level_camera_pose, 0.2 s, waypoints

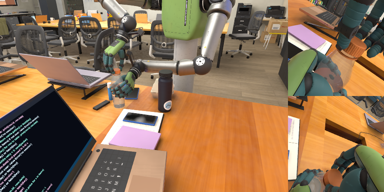R -137 286 851, 0 100 1, -71 1 -70, 29, tips 16 24 124, 21 68 125, 4 68 125, -12 62 122, -28 64 109. L -161 385 846, -85 43 -32, -34 2 94, 27, tips 17 -22 123, 20 -64 124, 5 -65 125, -13 -73 121, -27 -75 109. Camera 489, -1 45 89, 100 2 0
R466571463500600501429501430029t500500500i500500500m500500500r500500500l500500500 L460596461415543468466502594027t500500500i500500500m500500500r500500500l500500500

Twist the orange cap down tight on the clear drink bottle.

R466571463500600501421501439014t502529490i499482494m501489497 L460596461415543468466502594013t499479495i500511497m500509497r501505499l501503500
